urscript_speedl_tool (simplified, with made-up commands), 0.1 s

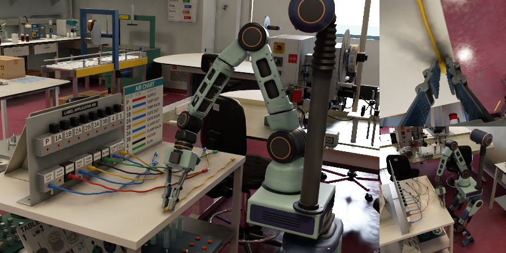R -47 654 1463, -22 88 -42, 89 0 -45, 13. Base. Camera 678, 1 26 97, 100 -3 0

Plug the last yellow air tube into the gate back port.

speedl(in_tool([-0.068, -0.015, -0.099, 0.00, 0.00, 0.00]), a=5)
rq_move(255)
set_base([0.000, 0.000, 0.00])
